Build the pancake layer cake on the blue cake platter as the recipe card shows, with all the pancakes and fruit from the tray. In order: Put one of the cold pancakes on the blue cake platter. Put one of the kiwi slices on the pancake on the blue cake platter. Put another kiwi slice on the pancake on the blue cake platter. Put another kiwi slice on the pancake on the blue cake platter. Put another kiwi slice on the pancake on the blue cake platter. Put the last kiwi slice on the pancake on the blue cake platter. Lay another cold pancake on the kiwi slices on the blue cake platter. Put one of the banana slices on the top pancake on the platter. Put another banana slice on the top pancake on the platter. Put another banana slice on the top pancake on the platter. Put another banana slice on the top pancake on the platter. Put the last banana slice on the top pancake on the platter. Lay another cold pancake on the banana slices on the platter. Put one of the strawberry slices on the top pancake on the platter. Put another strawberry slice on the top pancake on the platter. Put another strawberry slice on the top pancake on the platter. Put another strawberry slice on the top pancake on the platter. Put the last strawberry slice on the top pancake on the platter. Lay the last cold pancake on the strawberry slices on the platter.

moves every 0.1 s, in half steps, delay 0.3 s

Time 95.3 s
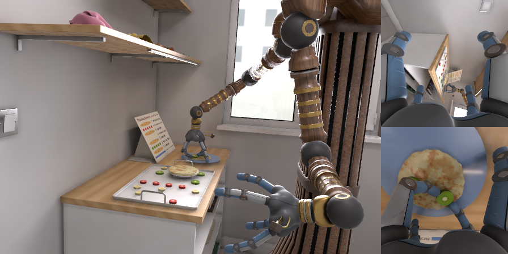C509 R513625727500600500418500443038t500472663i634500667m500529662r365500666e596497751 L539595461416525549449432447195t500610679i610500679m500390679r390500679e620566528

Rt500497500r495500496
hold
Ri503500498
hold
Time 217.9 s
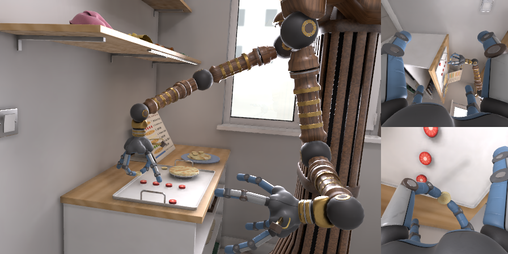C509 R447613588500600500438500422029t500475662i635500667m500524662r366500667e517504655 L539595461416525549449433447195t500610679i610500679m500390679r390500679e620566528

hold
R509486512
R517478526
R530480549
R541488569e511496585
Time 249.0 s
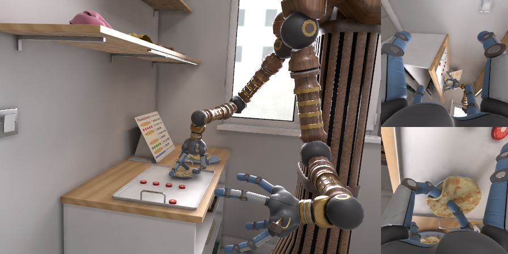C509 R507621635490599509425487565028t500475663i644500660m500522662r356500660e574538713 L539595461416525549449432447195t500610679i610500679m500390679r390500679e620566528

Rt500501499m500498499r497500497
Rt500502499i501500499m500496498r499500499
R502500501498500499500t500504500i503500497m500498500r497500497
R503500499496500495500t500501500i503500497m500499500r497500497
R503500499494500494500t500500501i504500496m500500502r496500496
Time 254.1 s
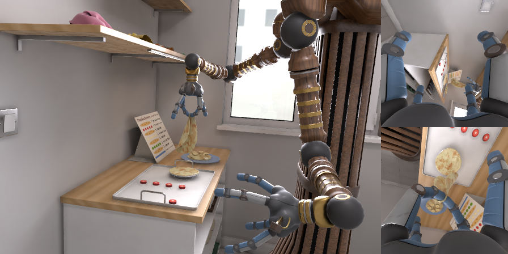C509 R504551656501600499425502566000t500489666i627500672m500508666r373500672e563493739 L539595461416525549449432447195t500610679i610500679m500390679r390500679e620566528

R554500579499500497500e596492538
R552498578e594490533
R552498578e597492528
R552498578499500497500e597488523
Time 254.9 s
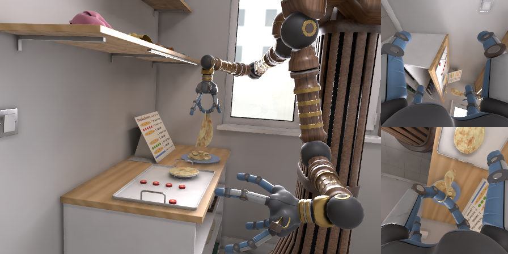C509 R527550691503600497425505566000t500489666i627500672m500508666r373500672e604485757 L539595461416525549449432447195t500610679i610500679m500390679r390500679e620566528

R544510564
R538514554499500497500
R532516544e549492496
R528514536
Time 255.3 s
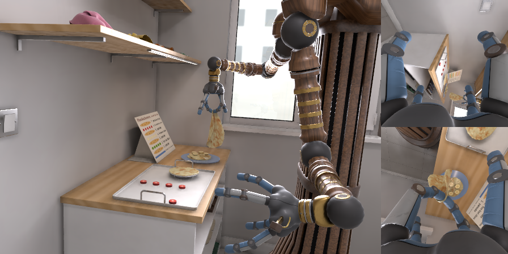C509 R538551707504600496425505565000t500489666i627500672m500508666r373500672e625483758 L540595461416525549449432447195t500610679i610500679m500390679r390500679e620566528

R521514528
R516512521
R511506513
R508504507
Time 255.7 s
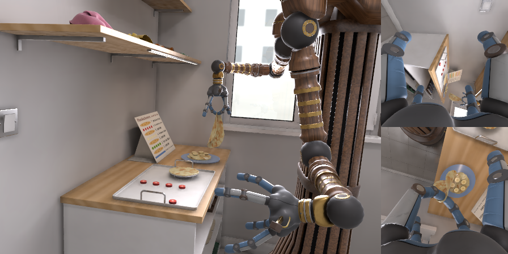C509 R544555717505600496425506565000t500489666i627500672m500508666r373500672e637482757 L539595461416525549449432447195t500610679i610500679m500390679r390500679e620566528

R505500503501500498500
R503498499
hold
hold
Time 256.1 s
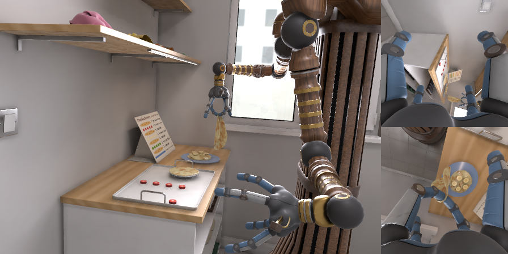C509 R546557720505600496425506565000t500489666i627500672m500508666r373500672e641483756 L539595461416525549449432447195t500610679i610500679m500390679r390500679e620566528

hold
hold
R502498497
R503496495
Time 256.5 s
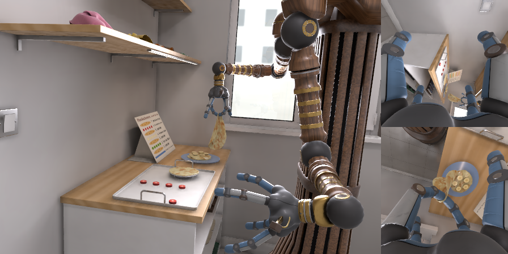C509 R546557720505600496425507565000t500489666i627500672m500508666r373500672e641483756 L539595461416525549449432447195t500610679i610500679m500390679r390500679e620566528

hold
R502498497
hold
hold
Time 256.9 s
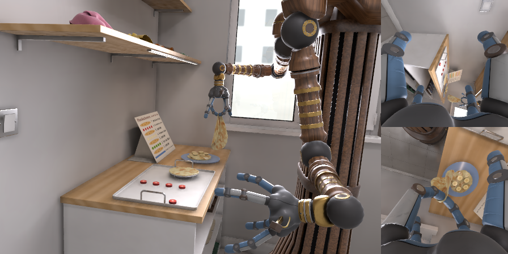C509 R546557720505600496425507565000t500489666i627500672m500508666r373500672e641483756 L539595461416525549449432447195t500610679i610500679m500390679r390500679e620566528

hold
R499520497498500499500
R498544499
R495548501498500499500
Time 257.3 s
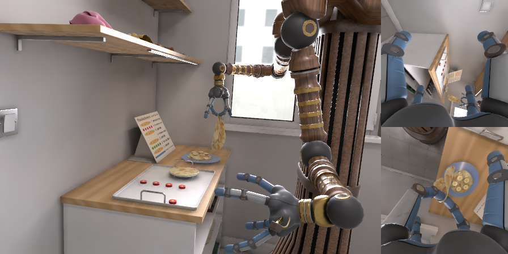C509 R546557720505600496425507565000t500489666i627500672m500508666r373500672e641483756 L539595461416525549449432447195t500610679i610500679m500390679r390500679e620566528

R490540506
R478532510498500499500
R469524514
R463520520e459502504
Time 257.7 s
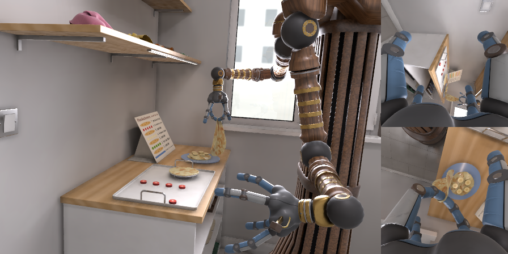C509 R545565720507600494425509565000t500489666i627500672m500508666r373500672e640487755 L539595461416525549449432447195t500610679i610500679m500390679r390500679e620566528

R459520523501500498500
R459518523498500499500
R462516522498500499500
R465514521
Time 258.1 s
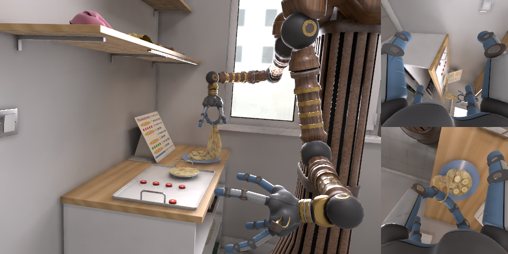C509 R538571725508599493425510565000t500489666i627500672m500508666r373500672e634490756 L539595461416525549449432447195t500610679i610500679m500390679r390500679e620566528

R464516519500500500500
R468520516
R470522515500502500500
R476526514
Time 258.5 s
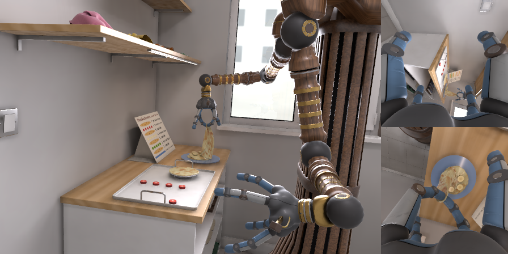C509 R529576730509599492425512565000t500489666i627500672m500508666r373500672e625491756 L539595461416525549449432447195t500610679i610500679m500390679r390500679e620566528

R480530511499500497500e470508497
R481532510e472508496
R482534508e478514494
R484540507e483518493
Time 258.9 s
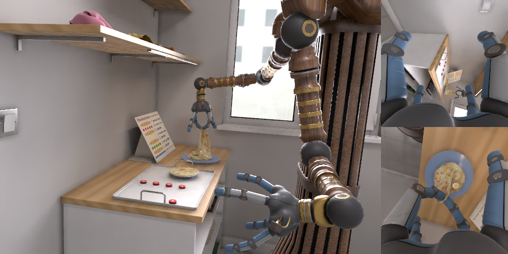C509 R523582734510599491426514565000t500489666i627500672m500508666r373500672e618494755 L539595461416525549449432447195t500610679i610500679m500390679r390500679e620566528

R486542508e484520491
R487544506e485522489
R488546505e484522488
R490546506e483520490
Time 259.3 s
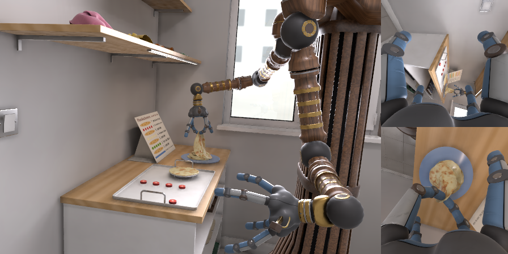C509 R519590736511599490426515565000t500489666i627500672m500508666r373500672e613497754 L539595461416525549449432447195t500610679i610500679m500390679r390500679e620566528

R487544506
R488542505
R490540506
R491540504
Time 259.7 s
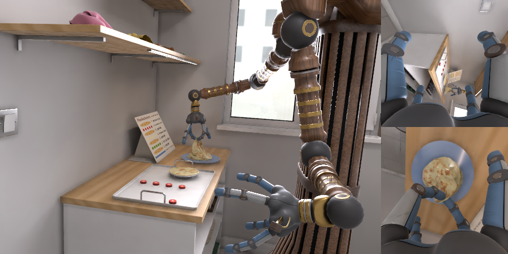C509 R516601738511599490426515565000t500489666i627500672m500508666r373500672e609502751 L539595461416525549449432447195t500610679i610500679m500390679r390500679e620566528

R491536504
R491532504
R491530504e484510491
R494524503e485506494
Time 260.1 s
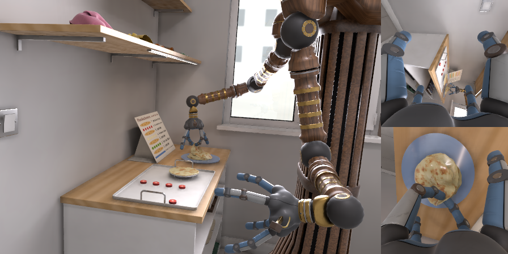C509 R513610739511599490426515565000t500489666i627500672m500508666r373500672e605507749 L539595461416525549449432447195t500610679i610500679m500390679r390500679e620566528

R496520502
R497510501
hold
hold
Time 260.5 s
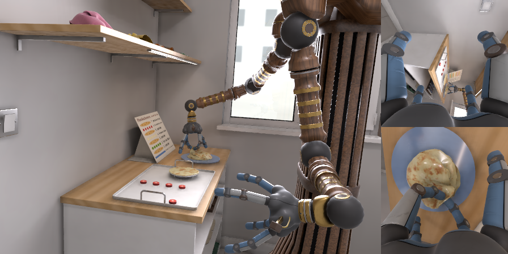C509 R511617741511599490425515565000t500489666i627500672m500508666r373500672e601509747 L539595461416525549449432447195t500610679i610500679m500390679r390500679e620566528

hold
R501502498
R501504498t500505496i505500497m500494495r495500497
R500504500t500499497i513500491m500502496r487500491
R499502502t500502497i515500489m500500497r485500489
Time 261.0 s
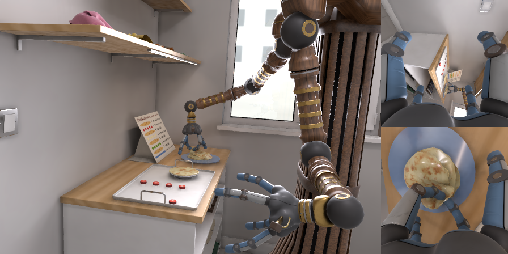C509 R511618741511599491425514565000t500489666i627500672m500508666r373500672e600510746 L539595461416525549449432447195t500610679i610500679m500390679r390500679e620566528

R496500502t500496498i514500489m500506498r487500489
R493498505t500498499m500504499r491500493
R489496507t500492500i505500496m500509499
R487496511t500498500m500503500
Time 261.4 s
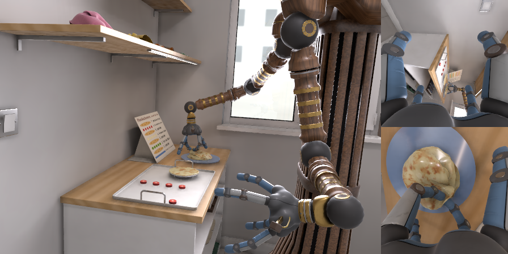C509 R511619741511599491425514565001t500489663i637500665m500510663r363500665e600511746 L539595461416525549449432447195t500610679i610500679m500390679r390500679e620566528

R485494514502500504500t500494500m500506500
R482492515t500497500m500503500
R479490516504500505500t500492500m500508500
R478490518t500497500m500503500
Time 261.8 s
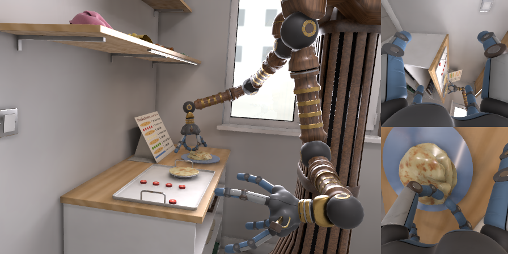C509 R509619743511599491425515565012t500484663i646500658m500516662r354500657e597511745 L539595461416525549449432447195t500610679i610500679m500390679r390500679e620566528

R482486515504500505500t500493500m500507500
R484480512504500505500t500493500m500507500e492484507
R490472510504500505500
R494468506m500504501
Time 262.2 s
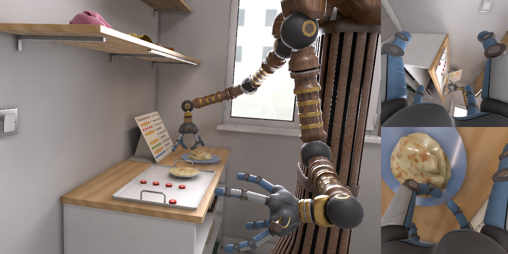C509 R504618747509599493425511565025t500477663i646500658m500522662r354500658e594510745 L539595461416525549449432447195t500610679i610500679m500390679r390500679e620566528

R499480502
R500492500
hold
hold
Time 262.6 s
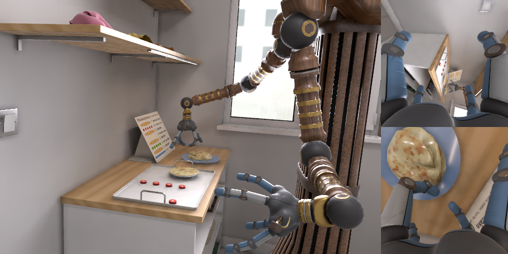C509 R501613750506600495425508565038t500471663i646500658m500529662r354500658e594506747 L539595461416525549449432447195t500610679i610500679m500390679r390500679e620566528

hold
hold
hold
hold
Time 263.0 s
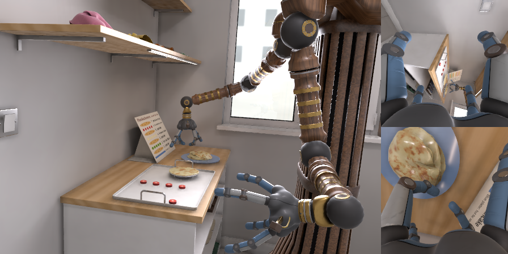C509 R501612750506600495425508565039t500470663i646500658m500529663r354500658e594506747 L539595461416525549449432447195t500610679i610500679m500390679r390500679e620566528

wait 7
R501492489502500501500
R501486478
R501486454
R499490433e504504498
R500494408501502503500e500508496
R501496393e496514491
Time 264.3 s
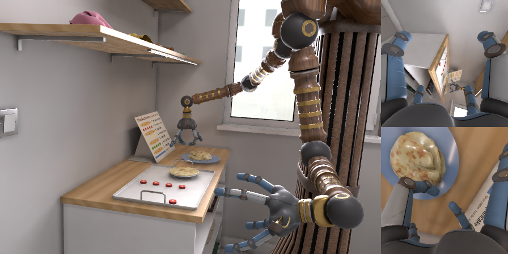C509 R501610747505600496425507566039t500470663i646500658m500529663r354500658e595506747 L539595461416525549449432447195t500610679i610500679m500390679r390500679e620566528

R501498385e489520487
R498498386500500500500e481520485
R500498387e478520483
R500498387500502500500e475522479
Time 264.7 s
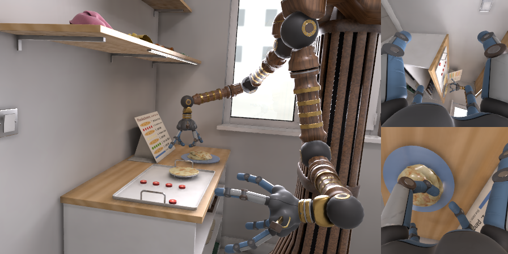C509 R500610727504600496425505566039t500470663i646500658m500529663r354500658e596508746 L539595461416525549449432447195t500610679i610500679m500390679r390500679e620566528

R501500385e472524477
R500498387e468524475
R501498385501500503500e464526470
R500498387e461526468
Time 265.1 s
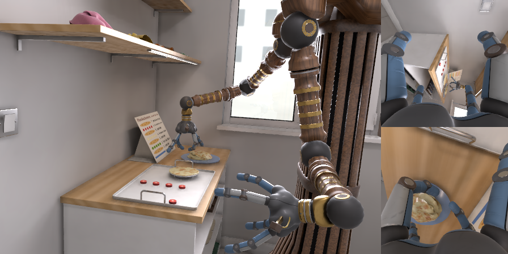C509 R500610702504600497426505567039t500470663i646500658m500529663r354500658e591512743 L539595461416525549449432447195t500610679i610500679m500390679r390500679e620566528

R500500387e456526464
R502500388500500500500e455528458
R502498388e452526454
R500498387499502502500e452526452
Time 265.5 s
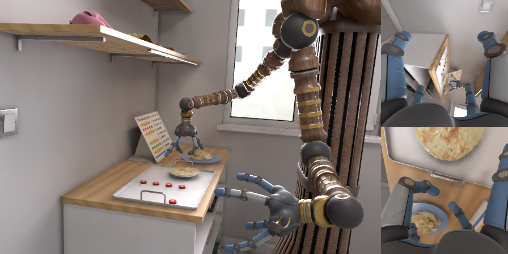C509 R499610678503600498426503568039t500470663i646500658m500529663r354500658e584518736 L539595461416525549449432447195t500610679i610500679m500390679r390500679e620566528

R500498387e452526447
R502500388501500503500e450526442
R501500390e448524438
R501498390e448524434
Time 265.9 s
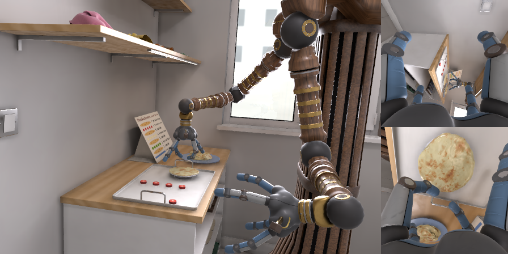C509 R499610653502600498427503568039t500470663i646500658m500529663r354500658e573523727 L539595461416525549449432447195t500610679i610500679m500390679r390500679e620566528

R502498388500502500500e450522430
R502498388e450518426
R499500389501500503500e452516422
R500504392e457516422
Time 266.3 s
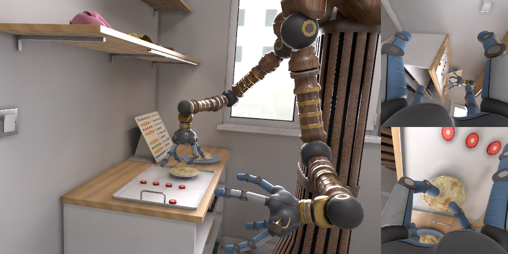C509 R498610629502600499427502568039t500470663i646500658m500529663r354500658e562529713 L539595461416525549449432447195t500610679i610500679m500390679r390500679e620566528

R502522404e467516426
R502540423498502503500e479518435
R502550455e494516458
R503548483
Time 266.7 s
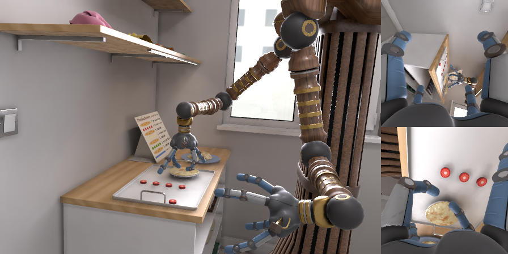C509 R498611605502600500428501569039t500470663i646500658m500529663r354500658e551532696 L539595461416525549449433447195t500610679i610500679m500390679r390500679e620566528

R501530498499500502500
R500514504
hold
hold
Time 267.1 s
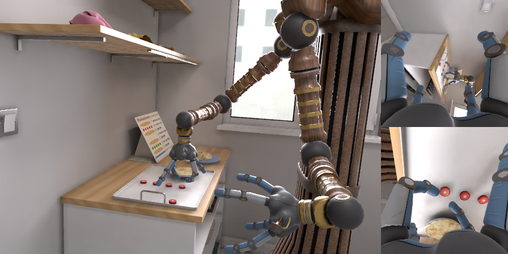C509 R498621596501600500428501570039t500470663i646500658m500529663r354500658e548536686 L539595461416525549449433447195t500610679i610500679m500390679r390500679e620566528

hold
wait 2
R504498505
R503500506
R502500504
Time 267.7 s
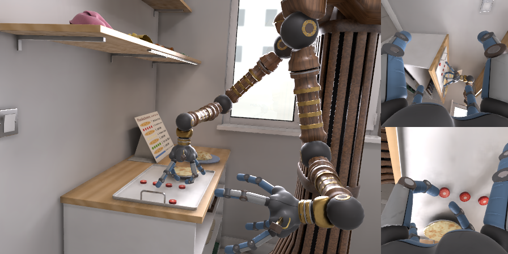C509 R498622596501600500428500570039t500470663i646500658m500529663r354500658e549536685 L539595461416525549449433447195t500610679i610500679m500390679r390500679e620566528

hold
hold
R502512501
R503524499
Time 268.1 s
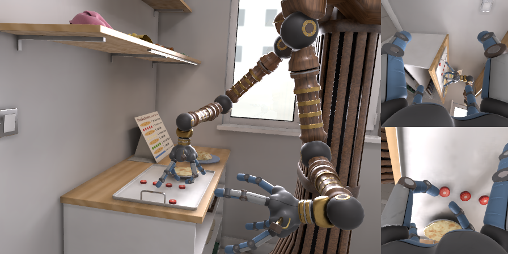C509 R498622597501600500428500570039t500470663i646500658m500529663r354500658e549537686 L539595461416525549449433447195t500610679i610500679m500390679r390500679e620566528

R503528499
R502524501
R501518503
R501512503
R502506501
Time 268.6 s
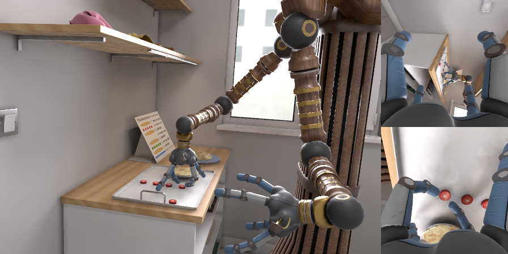C509 R498626596501600500428501570039t500470663i646500658m500529663r354500658e550538684 L539595461416525549449433447195t500610679i610500679m500390679r390500679e620566528

hold
Rt500503500m500497500
Rt500505500m500495500
Rt500505500
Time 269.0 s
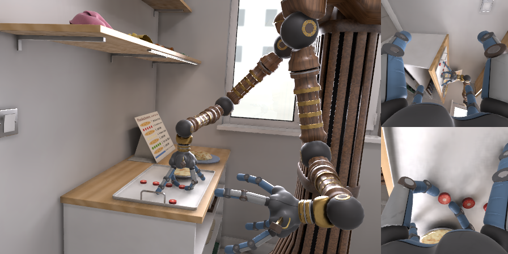C509 R498630596501600500428500570039t500470663i646500658m500529663r354500658e551539683 L539595461416525549449433447195t500610679i610500679m500390679r390500679e620566528

Rt500505500m500495500
Rt500499500m500499500
Rt500501499i498500502m500497499r502500502
Rt500501499i496500503r504500503
